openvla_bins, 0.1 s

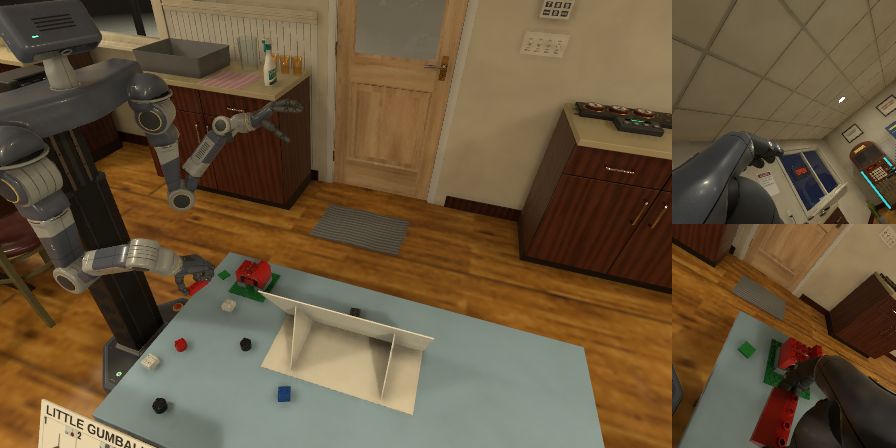R -410 177 1104, -2 79 61, 57 -49 66, 58, tips 15 12 125, 24 84 126, 6 84 125, -10 42 56, -22 42 51. L -143 -327 1242, 91 36 19, -40 70 59, 96, tips 15 12 123, 21 -106 124, 4 -106 125, -13 -107 122, -28 -104 102. Base. Camera 955, 3 -79 -61

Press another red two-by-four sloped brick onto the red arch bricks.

128 128 128 128 128 128 114 128 128 128 128 128 128 128 128 128 128 128 128 128 128 128 128 128 128 128 128 128 255 128 128 128 128 128 128 128 128 128 128 128 128 128 128 128 128 128 129
